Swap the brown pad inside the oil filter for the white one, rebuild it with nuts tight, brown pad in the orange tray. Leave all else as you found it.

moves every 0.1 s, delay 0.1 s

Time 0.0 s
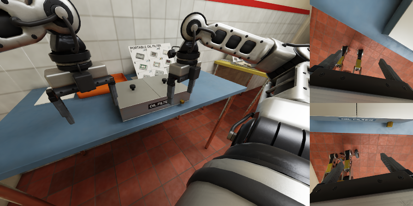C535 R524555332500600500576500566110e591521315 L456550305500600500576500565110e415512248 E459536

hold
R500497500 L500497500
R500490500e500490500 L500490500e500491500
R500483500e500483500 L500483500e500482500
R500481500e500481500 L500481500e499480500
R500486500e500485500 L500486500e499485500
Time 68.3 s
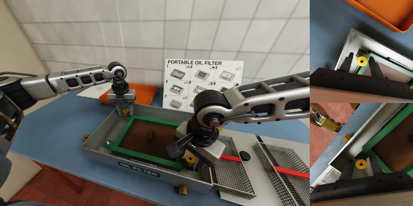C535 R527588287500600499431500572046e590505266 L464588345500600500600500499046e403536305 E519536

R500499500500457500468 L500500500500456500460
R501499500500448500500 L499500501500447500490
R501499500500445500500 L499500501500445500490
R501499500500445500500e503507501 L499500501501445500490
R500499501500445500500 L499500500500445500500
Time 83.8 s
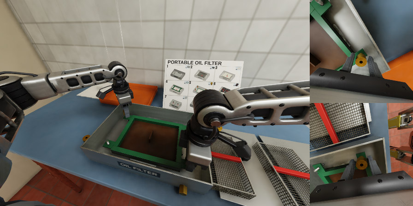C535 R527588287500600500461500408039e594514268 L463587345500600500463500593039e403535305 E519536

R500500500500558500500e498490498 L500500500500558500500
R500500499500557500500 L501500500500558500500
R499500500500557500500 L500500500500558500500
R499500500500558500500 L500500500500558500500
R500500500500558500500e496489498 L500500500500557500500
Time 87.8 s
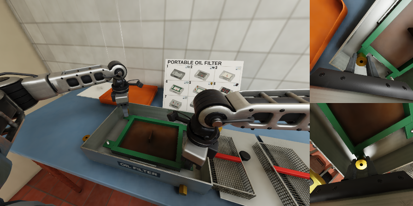C535 R527587287500600500552500586027e596523269 L464587345500600500523500403027e403536305 E519536

R500500500500504500515 L499500500500505500515
R500500501500525500512 L499500500500525500512
R500500500500547500500 L500500500500547500500
R500500500500556500500e498494500 L500500500500556500500
R500500500500557500500 L500500500500557500500
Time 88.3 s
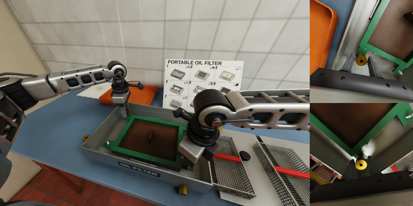C535 R527587287500600501572500569039e596523269 L463587345500600499498499400039e403536305 E519536

R500500500500557501500 L500500500500558500500e501497501
R500500500500558501500 L500500500500558500500
R500500500500558500500e498493500 L500500500500558500500
R500500500500558500500 L500500500500558500500
R500500500500558500500 L500500500500558500500
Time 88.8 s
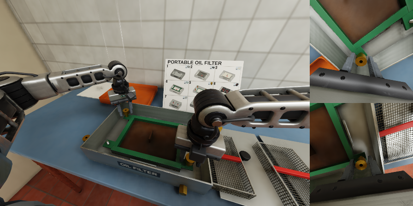C535 R527587287500600500591500458039e595519268 L463587345499600499406499467039e403536305 E519536

R500500499500557500500 L500500500500557500500
R500500500500557500500e498491499 L500500500500557500500
R500500500500558500500 L500500500500558500500
R499499500500558500500 L500500500500558500500
R500500500500557500500 L500500500500558500500e498496499
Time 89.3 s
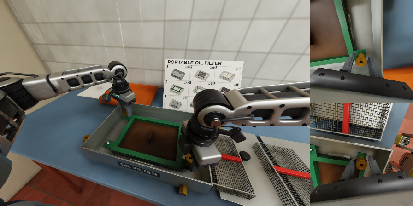C535 R527587287501600500503500400039e595516268 L464587345499600500427499569039e404536305 E519536

R500500500500557500500 L500500500500558500500
R500500500500558500500e499491498 L500500500500558500500
R500500500500558500500 L500500500500557500500
R500500500500558500500 L500500500500557500500
R500500500500558500500 L501500500500558500500
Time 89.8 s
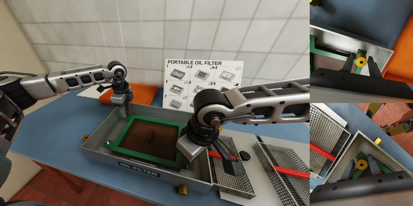C535 R527587287500600499413500452039e593512268 L463587345500600501528499596039e403535305 E519536

R500500500500558500500e496489498 L501500500499558500500
R500500500500557500500 L500500500499558500500
R500500500500557500500 L500500500500558500500
R500500499500558500500 L500500500500557500500
R500500500500558500500 L500500500500557500500e500497500
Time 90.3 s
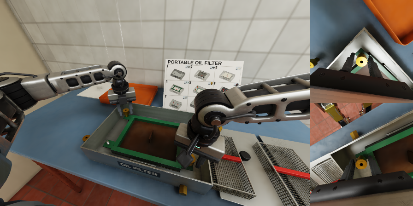C535 R527587287499600500411500546039e592507266 L464587345501600500596499529039e403536305 E519536

R499500500500557500500 L500500500500558500500
R500500500500550500461e494487497 L500500500500550500461
R500499500500509500500 L500500500500509500500
R500499500500465500500 L499500500500465500500
R500499500500446500500 L499500500500446500500
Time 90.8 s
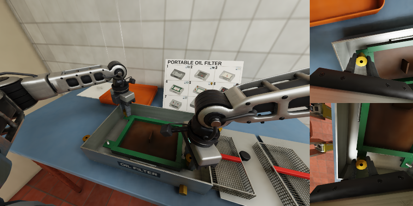C535 R527587287500600500481500598028e590502266 L464587345501600500582499443027e403536305 E519536

R500499500500443500500 L499500500500442500500e499497500
R500499500500442500500 L499500501500442500500
R500499500500442500500 L499500501500442500500
R500499500500442500500e502507502 L499500500500442500500
R500499500500442500500 L499500500500442500500
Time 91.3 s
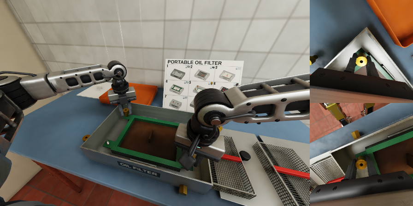C535 R527587287500600500405500531027e592509267 L464587345501600500589499545027e403535305 E519536

R500499500500442500500 L499500500500442500500
R501499500500442500500 L499500500500442500500
R501499500500443500500 L499500500500442500500
R501499500500443500500e502505500 L498500500500442500500
R501499500500442500500 L498500500500442500500e499497500
